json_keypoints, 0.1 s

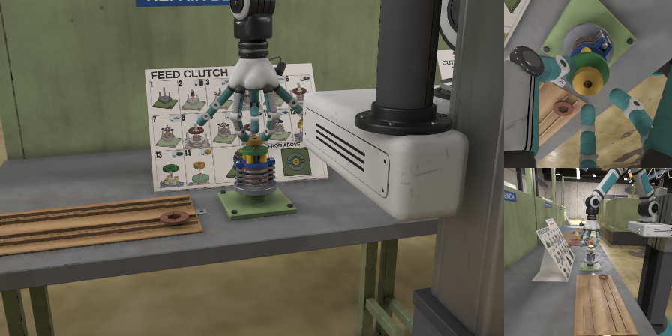R 497 209 162, 0 0 -100, -98 22 0, 51, tips 0 -34 146, 113 -36 129, 20 27 146, -20 27 147, -113 -36 129. Base. Camera -495 430 406, 93 -20 -30, -22 -98 -1
{"arm": {"points": [497.5, 209.1, 282.4, 531.7, 200.9, 162.3, 462.3, 216.5, 162.5], "thumb": [0.0, -33.8, 146.3], "index": [112.7, -36.4, 129.2], "middle": [19.9, 26.8, 146.3], "ring": [-19.9, 27.0, 146.6], "little": [-113.2, -36.4, 129.0]}, "base": [0.0, 0.0, 0.000]}

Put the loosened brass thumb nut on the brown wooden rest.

{"arm": {"points": [497.9, 209.0, 280.3, 527.6, 190.5, 160.2, 466.7, 226.7, 160.5], "thumb": [0.0, -33.9, 146.2], "index": [113.0, -36.4, 128.9], "middle": [20.0, 26.9, 146.2], "ring": [-20.0, 27.0, 146.6], "little": [-112.6, -36.6, 128.6]}}
